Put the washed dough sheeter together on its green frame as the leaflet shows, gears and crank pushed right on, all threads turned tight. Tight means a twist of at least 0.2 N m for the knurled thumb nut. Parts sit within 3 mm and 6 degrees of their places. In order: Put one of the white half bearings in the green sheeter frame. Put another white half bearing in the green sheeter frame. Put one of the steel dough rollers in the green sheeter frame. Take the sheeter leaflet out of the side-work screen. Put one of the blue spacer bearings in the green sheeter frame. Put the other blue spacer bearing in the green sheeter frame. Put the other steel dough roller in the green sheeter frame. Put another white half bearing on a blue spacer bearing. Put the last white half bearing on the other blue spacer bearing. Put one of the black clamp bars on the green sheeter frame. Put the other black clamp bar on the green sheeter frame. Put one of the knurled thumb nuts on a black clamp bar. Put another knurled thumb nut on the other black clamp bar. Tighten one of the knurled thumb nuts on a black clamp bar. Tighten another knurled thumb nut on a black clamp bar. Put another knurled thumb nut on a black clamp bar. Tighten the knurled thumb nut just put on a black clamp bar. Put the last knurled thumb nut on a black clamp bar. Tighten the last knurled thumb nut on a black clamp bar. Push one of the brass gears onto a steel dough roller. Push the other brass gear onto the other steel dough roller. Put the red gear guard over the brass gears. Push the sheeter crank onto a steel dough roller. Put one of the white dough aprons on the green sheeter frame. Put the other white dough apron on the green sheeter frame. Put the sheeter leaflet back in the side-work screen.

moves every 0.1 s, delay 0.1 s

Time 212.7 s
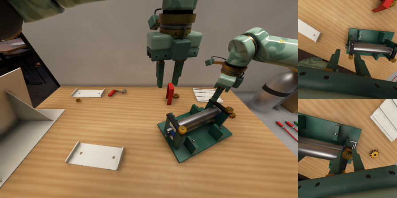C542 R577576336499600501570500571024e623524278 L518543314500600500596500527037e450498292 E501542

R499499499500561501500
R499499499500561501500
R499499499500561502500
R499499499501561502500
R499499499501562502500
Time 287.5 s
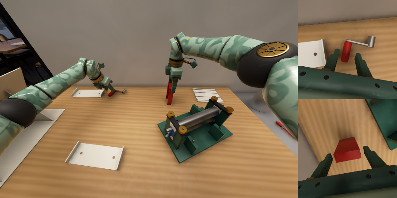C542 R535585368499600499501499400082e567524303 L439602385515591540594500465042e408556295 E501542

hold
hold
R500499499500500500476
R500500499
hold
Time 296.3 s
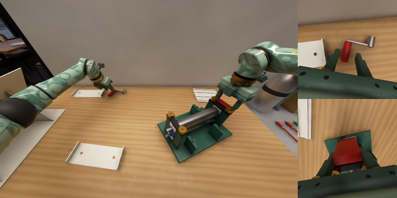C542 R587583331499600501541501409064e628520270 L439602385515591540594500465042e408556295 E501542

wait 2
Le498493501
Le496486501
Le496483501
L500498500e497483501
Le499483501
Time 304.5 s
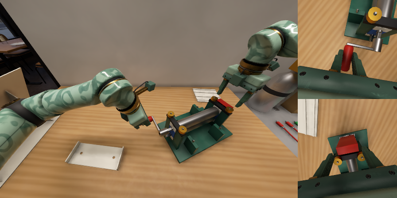C542 R587571330499600501541501409074e627514269 L503586312535591523539508408023e415558297 E501542

hold
L501499500
L504499501
L506499502
L507499502
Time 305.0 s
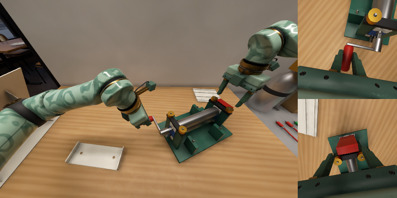C542 R587571330499600501541501409074e627514269 L504586312535591523539508408023e416558298 E501542

L507499502
L506499502
L505499501
hold
L501499500
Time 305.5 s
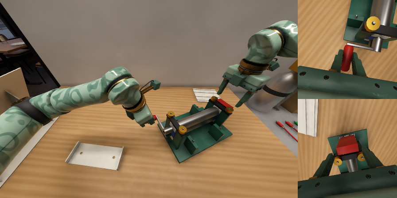C542 R587571330499600501541501409074e627514269 L507586314535591523539508408023e419558299 E501542

hold
hold
L500502500500500500506
L500505500
L500512499500499499500
L501517497
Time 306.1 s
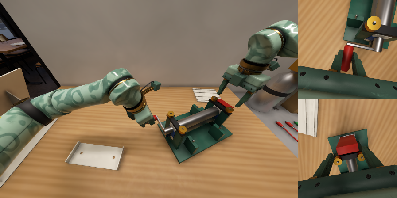C542 R587571330499600501541501409074e627514269 L507587314535591523539508408024e419559299 E501542

L503521494501500499500
L505524491
L507525485501501499500e505525493
L510523479e509532491
L512519473e513532490
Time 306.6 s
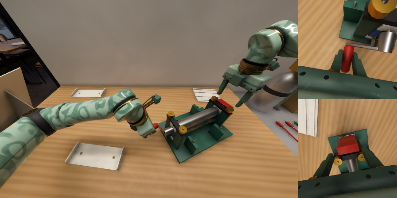C542 R588571330499600500541501409074e627514268 L509599310536590524540508409024e419568296 E501542

L513513472501502498500e514527491
L509506479e509517494
L504501490500502499500e505507497
L501499497
hold
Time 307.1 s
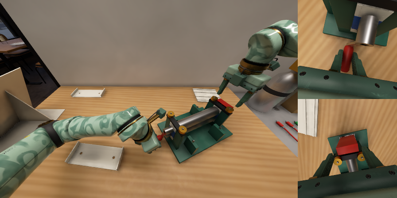C542 R587571330499600501541501409074e627514268 L513605301538589523539507408024e424579293 E501542

hold
L502499496493501497500
L503499492485500494500
L505498488481500492500
L507498484481500491500
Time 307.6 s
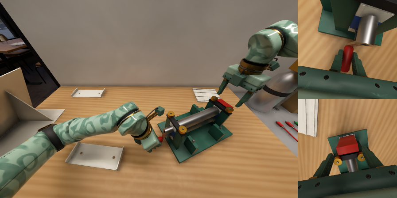C542 R587571330499600501541501409074e627514269 L514605299543590511539492408023e424582291 E501542

L508497482481500491500
L507495482483500492500
L505494486490500495500
L503495490
L501498497
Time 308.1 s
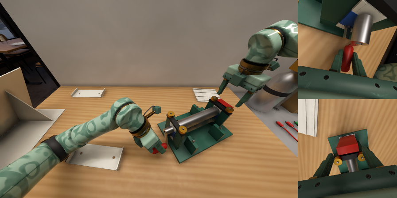C542 R587571330499600500541501409074e627514268 L517603292554583487537463415024e425590285 E501542

L498501504500501500500
L495503510
L494504514
L494502513
L495500509
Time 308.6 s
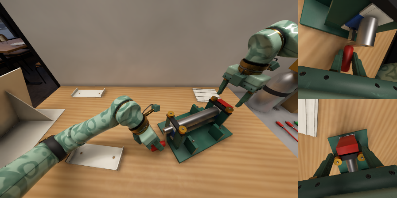C542 R587571330499600501541501409074e626514269 L516605295554583487536463414024e424590285 E501542

L497500505
L499500502
hold
hold
R500483500 L500500500500500500512
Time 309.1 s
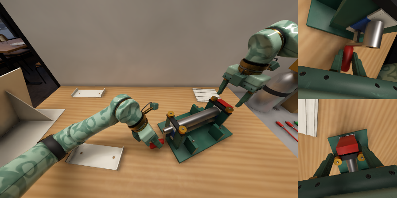C542 R587571330499600501541501409074e626514269 L515605297554583487536463414023e423589285 E501542

R500469500
R500468499
R500476499 L498498499
R500487500 L492492499
L484485499
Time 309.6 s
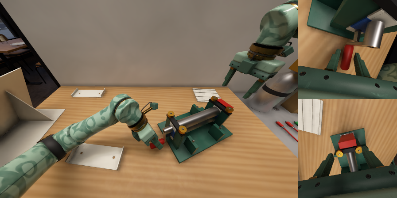C542 R588559330499600501541501409074e625509267 L514604297554583487536463414036e423589285 E501542

L481480503502502500500
L479479510505506501488
L472487522511514502500
L463496535518521504500
L456500544521526505500
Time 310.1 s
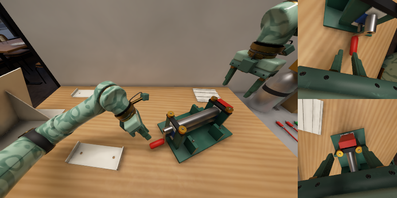C542 R588559330499600501541501409074e624509268 L502596304550586490524475406024e414581287 E501542

L452500549522529507500
R500499499 L451501550522531508500
L450501550522531509500
L450500550521532510500
L450499551519532511500
